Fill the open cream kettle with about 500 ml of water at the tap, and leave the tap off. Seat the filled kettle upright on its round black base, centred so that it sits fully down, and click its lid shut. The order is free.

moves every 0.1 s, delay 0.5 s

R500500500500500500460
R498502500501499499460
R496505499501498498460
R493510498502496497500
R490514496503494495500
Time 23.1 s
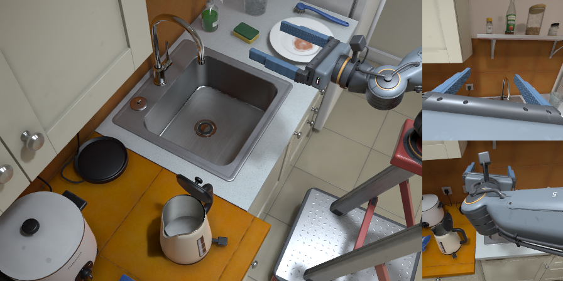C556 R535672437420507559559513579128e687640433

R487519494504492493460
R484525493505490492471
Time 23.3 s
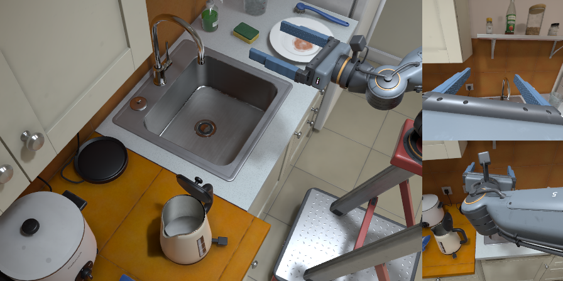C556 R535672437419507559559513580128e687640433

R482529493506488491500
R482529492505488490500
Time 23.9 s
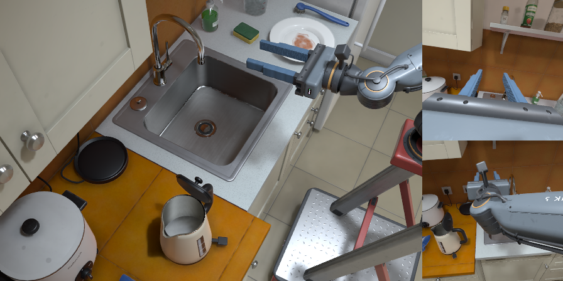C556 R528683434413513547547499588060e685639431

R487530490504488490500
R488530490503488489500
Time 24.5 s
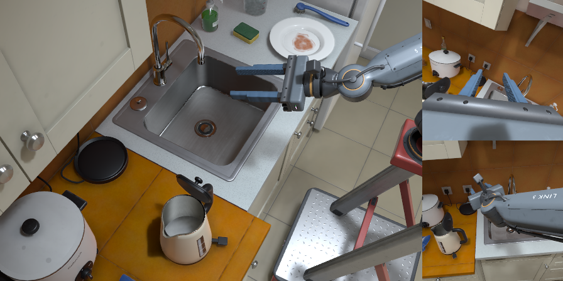C556 R517703429408530525520481596060e678638427

R492530489502487489500
R492530488502487489500
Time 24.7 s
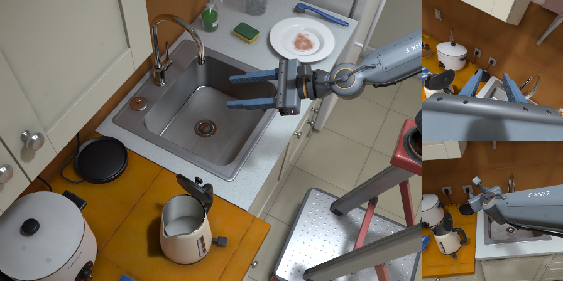C556 R514710426409538517509478597060e674638426

R493531488501487489500
R494532487501486489500
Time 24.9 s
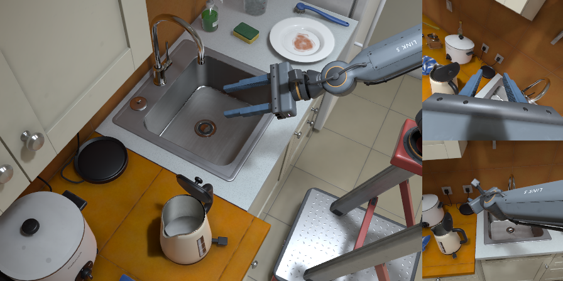C556 R512716424411545509498475597060e670637425

R495531487501486489500
R496531487501486489500
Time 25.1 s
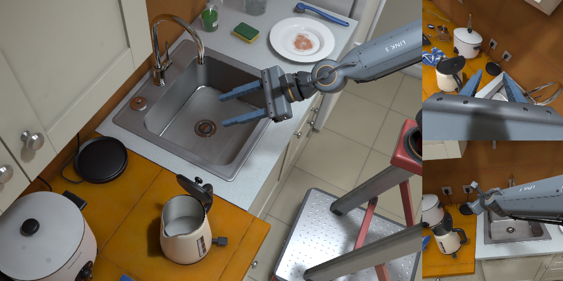C556 R510723421414552501486474596060e665637425

R497530487501485488500
R498531487500485488500
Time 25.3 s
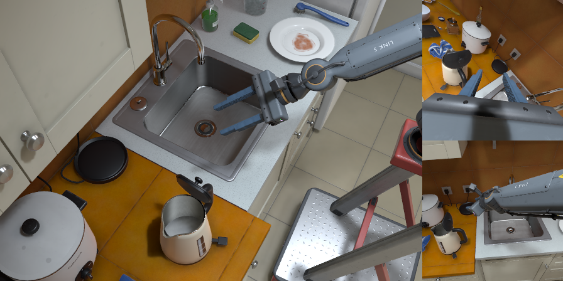C556 R508730419419559494474475593060e660638425

R499531487500485489500
R499530486500485489500
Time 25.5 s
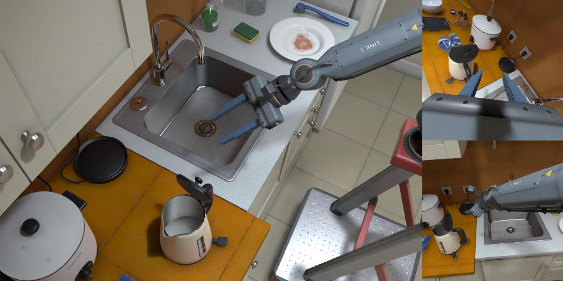C556 R507737416426565486462476590060e653638425

R500530486500485489500
R501530487500485489500
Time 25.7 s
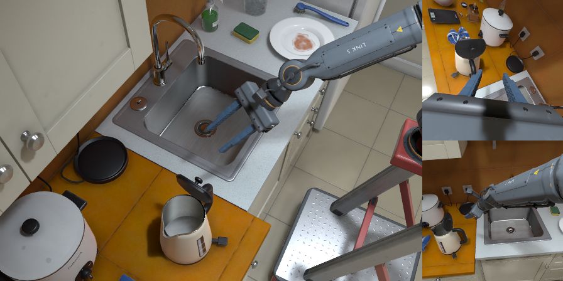C556 R506744413433572479451479585060e646639425

R501525489500487491500
R501518492499490493500
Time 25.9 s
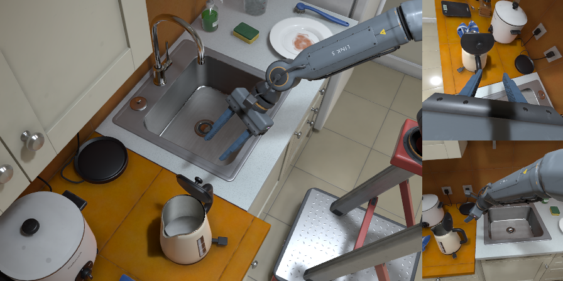C556 R506751410443577472440484578060e638641426

R502510495499494496500
R500504498500498498500
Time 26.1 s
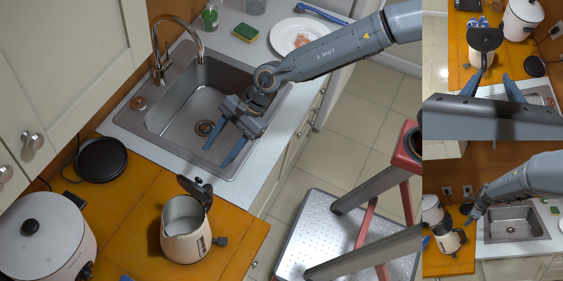C556 R505757407453582466430489571060e631644426

hold
hold
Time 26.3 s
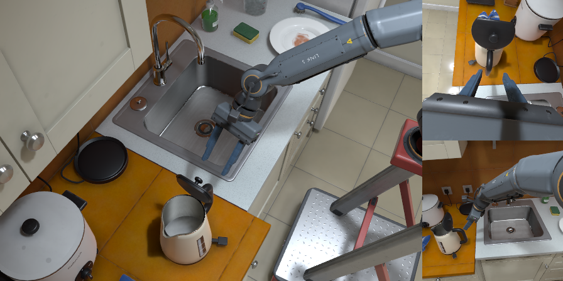C556 R506764404464585462422495563060e622647427

R500500500500500500488
R498505497
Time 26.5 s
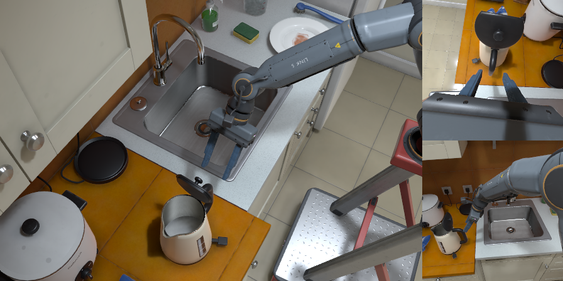C556 R506767403471586459418499557060e617650427

R495513493
R491522488
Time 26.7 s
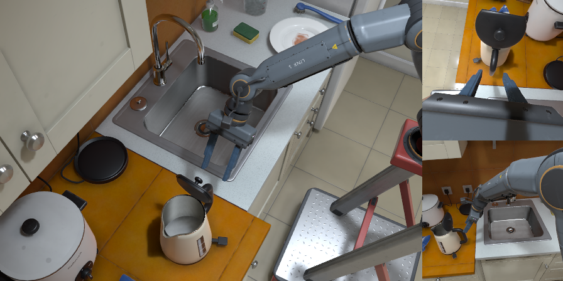C556 R506768402472587459418500557060e615650427

R489529484
R487534481500501501500
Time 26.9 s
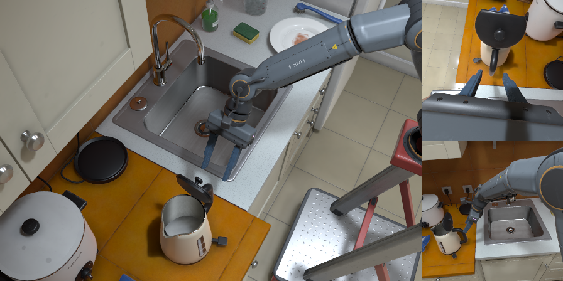C556 R506768402472587459418500557060e615651427

R487535480
R488533482
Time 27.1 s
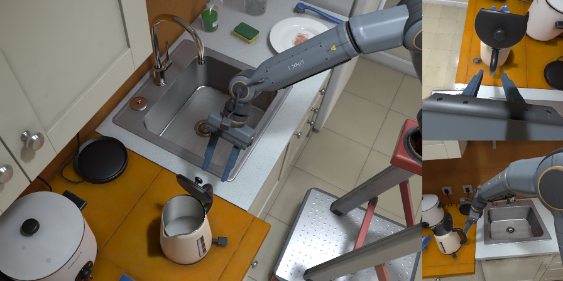C556 R505769401472587459418500557048e615651427

R489528484
R492520488
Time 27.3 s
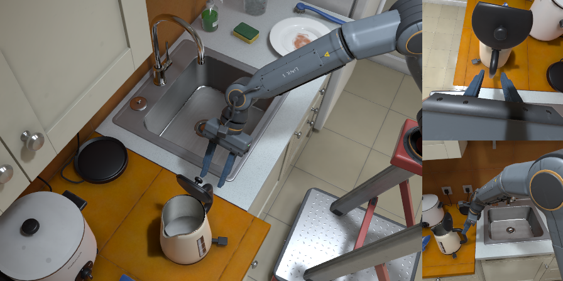C556 R503775398472587459417500556048e611653426

R495513493
R498506496
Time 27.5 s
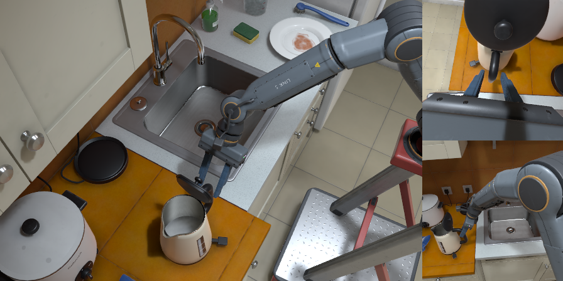C556 R500783394472587459418500557048e606656424

hold
hold
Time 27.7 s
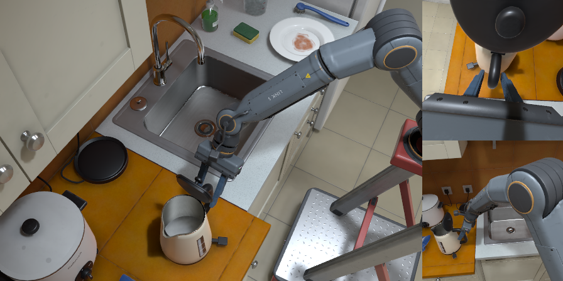C556 R498790390472587459418500557048e601660422

R500500501500501500460
R500500501500500500460
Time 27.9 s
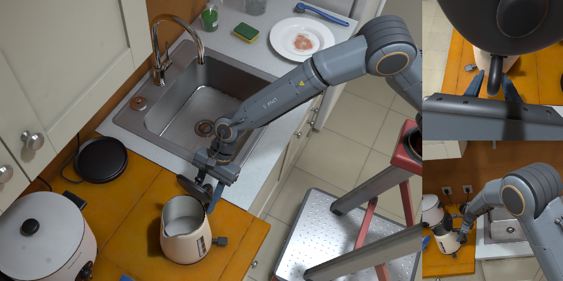C556 R496794388472587459418500557048e597663421

R500500500500500500460
R500500500500500500460
